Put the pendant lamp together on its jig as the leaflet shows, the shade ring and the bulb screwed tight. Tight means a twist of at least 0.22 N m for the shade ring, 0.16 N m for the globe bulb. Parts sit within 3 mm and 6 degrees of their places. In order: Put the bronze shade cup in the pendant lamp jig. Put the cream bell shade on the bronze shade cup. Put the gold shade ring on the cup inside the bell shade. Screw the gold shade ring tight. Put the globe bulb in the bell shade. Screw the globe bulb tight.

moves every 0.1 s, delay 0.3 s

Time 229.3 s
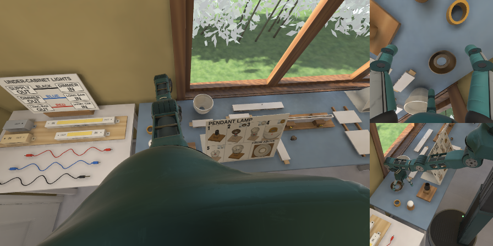C563 R477690358500600500473500596148t500416653i573542653m427542653e483607314

hold
R500500501500491500500t500506500i495497500m505497500
R500499503500477500500t500512500i490494500m510494500
R500498504500468500500i490494500m510494500
R500499503500465500500t500504500i499500500m501500500
R500499503500465500500t500505501i492495502m508495502
R500499503500465499500t500496500i498499500m502499500
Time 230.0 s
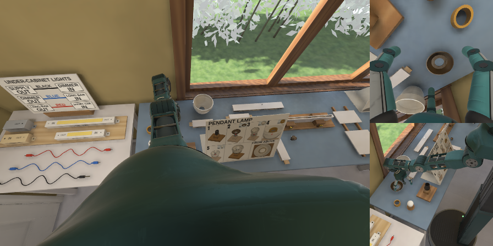C563 R477690358500600500453500588135t500424653i565538653m435538653e482607314

R500499504501465499500t500501499i498499499m502499499
R500499504500465500500t500500499i500500499m500500499
R500499503500465500500t500513501i487492501m513492501
R500499503500465500500t500502500i500500499m500500499
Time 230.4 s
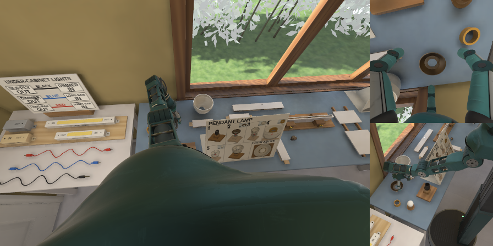C563 R477689360500600500415500553124t500427653i560535654m440535654e479614309

R500499503500465500500t500505500i494497500m506497500
R500499504501465500500t500495499i507504499m493504499
R500499504501465500500
R500499504500465500500
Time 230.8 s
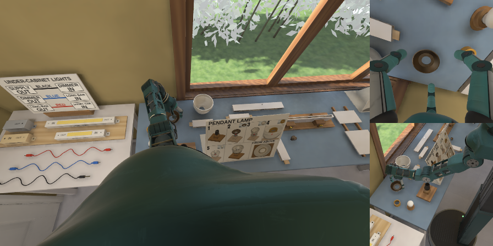C563 R477689362500600499400500504113t500433653i555532653m445532653e479622301

R500499504500466500500t500499500
R500499503501466500500
R500499503501465500500
R501499503500465500500
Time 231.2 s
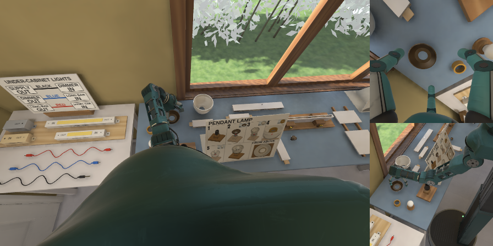C563 R477688364500600499411500454123t500430652i560535653m440535653e480628293

R501498507500469500500
R501496512500474500500
R501495517500483500500
R501493522
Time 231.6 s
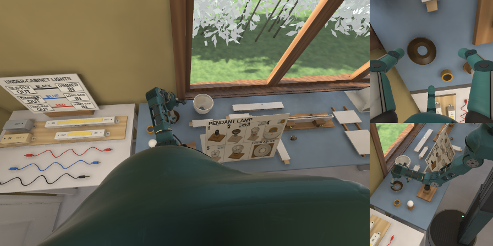C563 R477688365500600500445500417123t500430653i560535653m440535653e484633287

R501494518
hold
hold
hold
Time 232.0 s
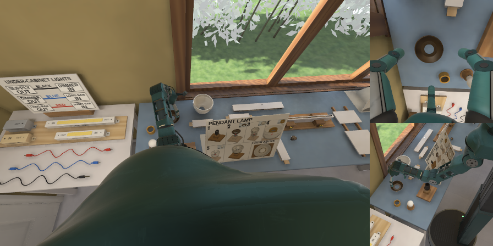C563 R477685373501600500463500407123t500430653i560535653m440535653e485631291

hold
hold
R499503501
R500509501e500509500
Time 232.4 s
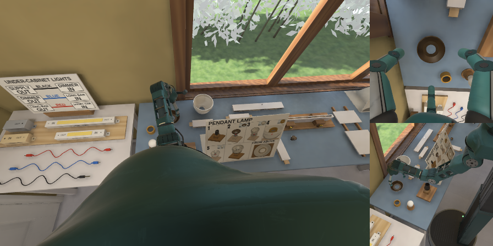C563 R478685374500600500463500407123t500430653i560535653m440535653e485629293

R500517500e500519499
R500524499e501524499
R500527500e500523499
R500526500e500522499
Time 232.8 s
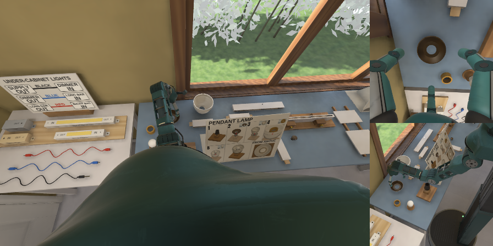C563 R478685374500600500463500407123t500430653i560535653m440535653e485628293

R500523500e500522499
R500520500e500522500
R500516500e500522500
R500508500e500514500
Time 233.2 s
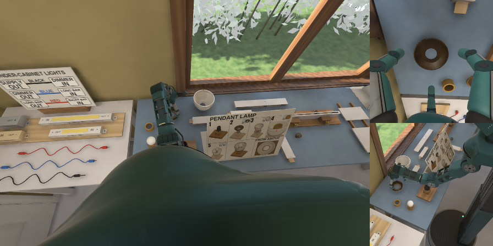C563 R478687374500600500463500407123t500430653i560535653m440535653e485628293

hold
hold
hold
hold
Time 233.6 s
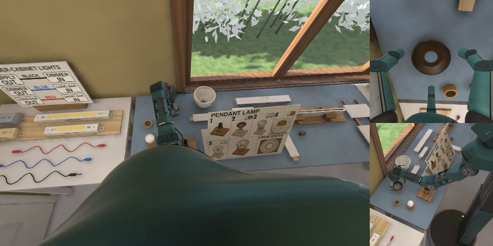C563 R478685373500600500463500407123t500430653i560535653m440535653e485629293

R500513500500500501500
R499525500
R499527500
R499520500501500500500
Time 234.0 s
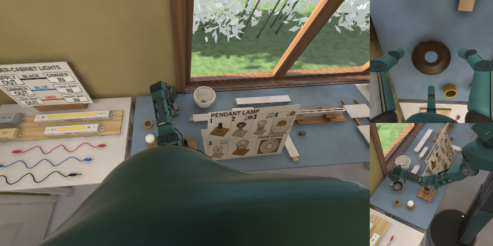C563 R477685374500600500463500407123t500430653i560535653m440535653e485629293

R500511500
hold
R500500500
hold
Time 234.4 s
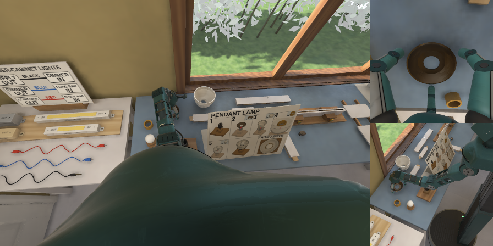C563 R477695373500600500463500407123t500430653i561535653m440535653e485629293

Rt500505500i498499500m502499500
Rt500507500i494496500m506496500
Rt500506500i491495500m509495500
Ri496498500m504498500
Ri496498500m504498500
hold
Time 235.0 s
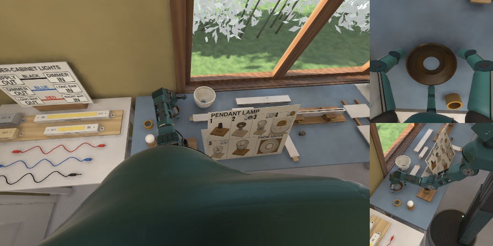C563 R477696374500600500463500407118t500433653i559534653m441534653e485629293

Rt500502500
Rt500504500i501500500m499500500
Rt500499500i499500500m501500500
Rt500503500i494497500m506497500
Rt500506500i489494500m510494500
Ri490494500
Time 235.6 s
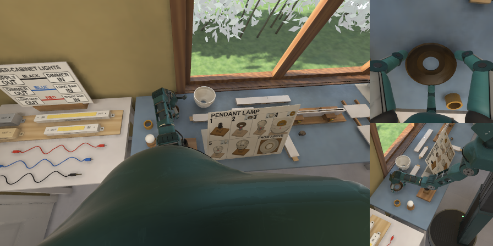C563 R477696374500600500463500407107t500438652i554531653m447531653e485629293

Rt500508500i490494500m510494500
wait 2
Rt500507500i491495500m509495500
Rt500506500i492495500m508495500
R500497500i493496500m507496500
R500484500t500505500
R501469498i494496500m506496500
R504456491t500504500m506497500
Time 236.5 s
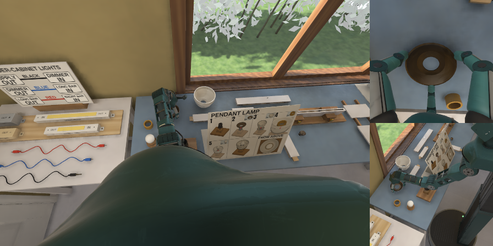C563 R477696374500600500463500407104t500438652i552530653m449530653e485629293

R509450480m505497500
R515452467499501500500i494496500
R519457456499502500500i495497500
R522463450499502500500
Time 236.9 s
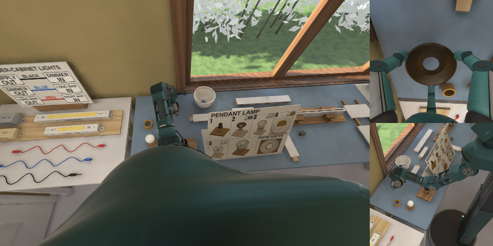C563 R478681371500600501463501407104t500438652i552530653m449530653e486631291

R523468449499503500500
R521475453499503500500
R518481459499503499500
R515486467498503499500
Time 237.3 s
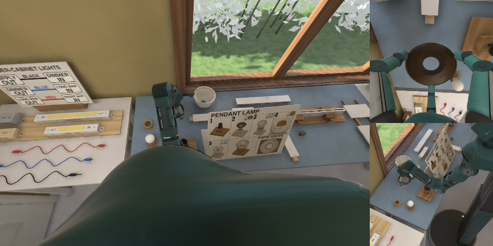C563 R486664353499600502460501408104t500438652i552530652m448530653e489637280

R511490475498503500500
R506495486
hold
hold
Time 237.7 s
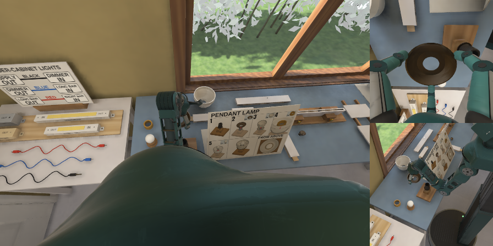C563 R493656337500600501456501410104t500438652i552530652m448530653e492641271

hold
B499500500
B490500500
B475500500
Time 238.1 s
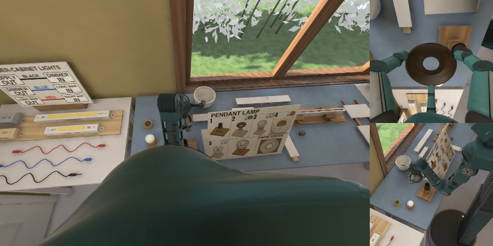C563 R494655334499600500455500411104t500438652i552530652m448530653e493641269

R501498497 B460500500
B453500500
B454500500
B463500500
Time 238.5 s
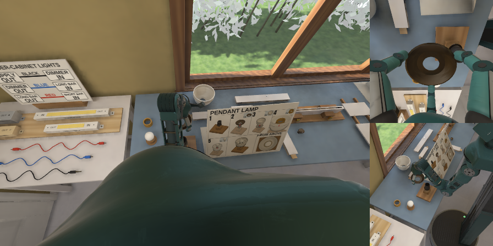C563 R495656333500600499455499411104t500438652i552530652m448530653e493641269

B479500500
Ri494496500
hold
hold
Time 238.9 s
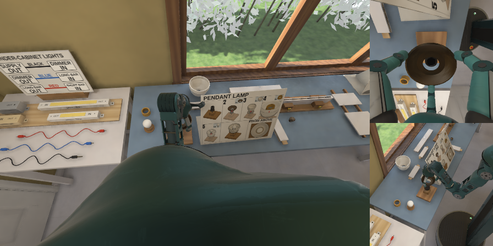C562 R494654335499600501455501411104t500438652i552530652m448530653e492642273

hold
hold
hold
hold
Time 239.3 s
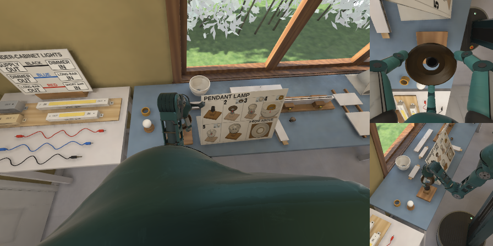C563 R494655334499600500455500411104t500438652i552530652m448530653e493641268

hold
hold
hold
R495504498
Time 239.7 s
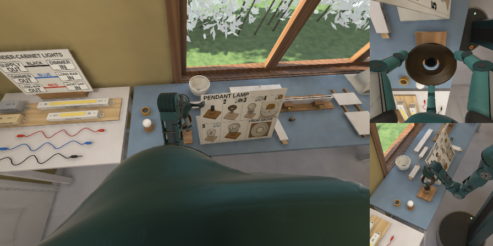C563 R494655334499600500455500411104t500438652i552530652m448530653e493641270

R490510499
R491513500
R496513500
R500511500
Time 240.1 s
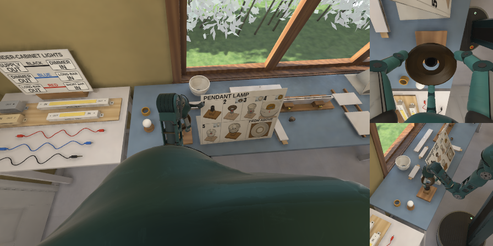C563 R493656334499600500455500411104t500438652i552530652m448530653e492642269

R501511500
R501513500i495496500m505496500
R500515500
R500517500
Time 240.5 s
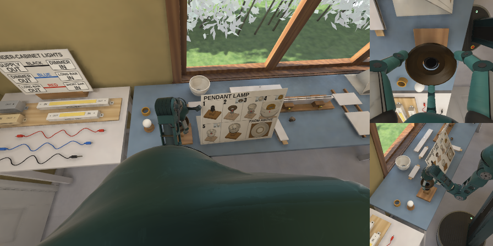C563 R491662334499600500455500411104t500438652i552530652m448530653e492642265

R500518500i496496500m504497500
R500516500i496496500m504497500
R500514500i496496500m503497500
R500510500t500503500i496496500m503497500
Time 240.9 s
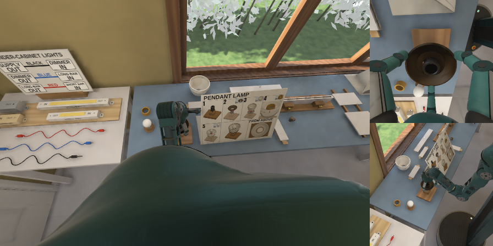C563 R492669334499600500455500411104t500438652i552530652m449530652e493643262

R500506500i496496500m503497500
R500503500i496496500m503497500
Rt500504501i496496500m503497500
Ri496496500m503497500
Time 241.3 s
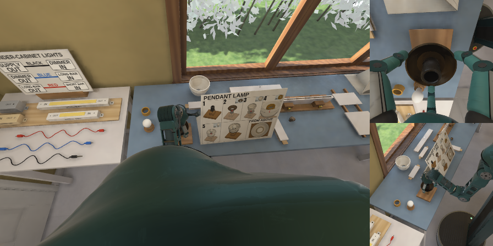C563 R491674334499600500455500411104t500438652i552530652m449530652e493644259

Ri496496500m503497500
R500500500t500503500i497497500m502498500
Rt500501500i499499500m501499500
Rt500499500i501500500m499500500
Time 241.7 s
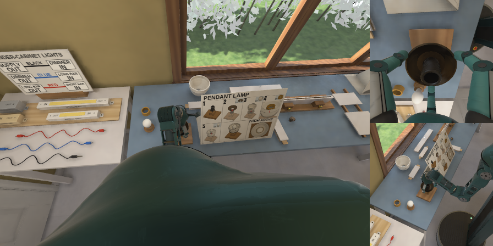C563 R491675334499600500455500411104t500438653i552530652m449530652e493644259

Rt500498500i501501500m499501500
Rt500498500i502501500m498501500
Rt500497500i502501500m498501500
Rt500496500i504502500m495503500
Rt500498500
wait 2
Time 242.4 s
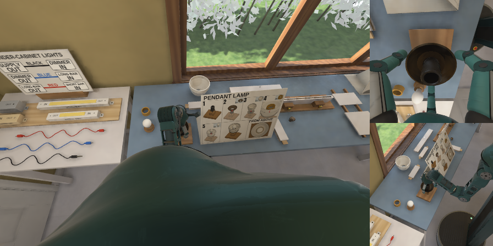C563 R491675334499600500455500411110t500435653i554531652m446531652e493644259

R500498500
R500491500
R500483500
R500474500
R500470500
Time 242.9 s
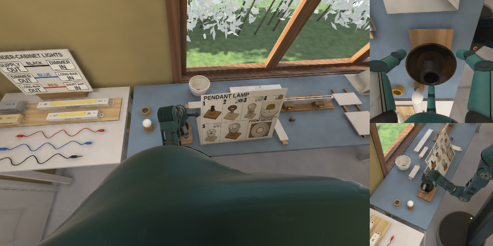C563 R491674334499600500455500411116t500433653i557533652m443533652e493644259

R500479500
hold
hold
hold
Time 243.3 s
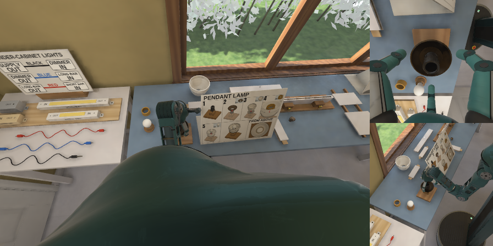C563 R491664334499600501455500411116t500433653i557533652m443533652e493643263

R495494510500500499500t500496500i504502500m496502500
R490488522t500490500i509505500m492505500
R483488537t500487500i513508500m487507500
R478492549t500489500i513507500m488507500
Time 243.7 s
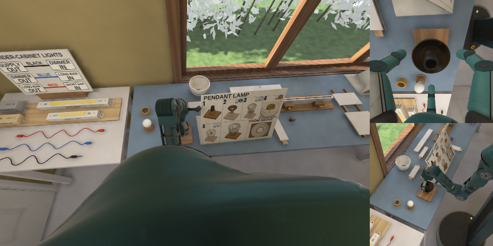C563 R491663334499600500455500411116t500433653i557533652m443533652e492643265

R474495557
R473498559500501500500t500495500
R473502558
R474504557501502501500
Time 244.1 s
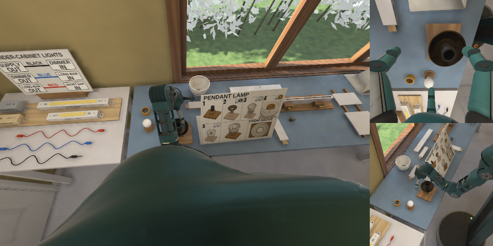C563 R485658348500600500455500411144t500420653i570540652m430540653e488638279

R477506551502502501500
R480508543502502500500
R485512532
R490513521
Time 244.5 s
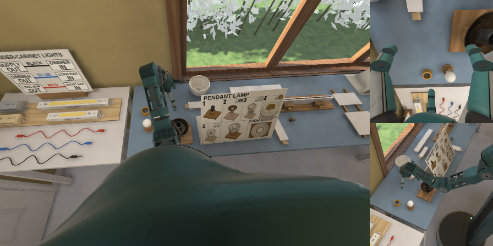C563 R474659373500600499454499411148t500415653i573542652m427542653e481624299

R496509510
R499504503
hold
R500500500
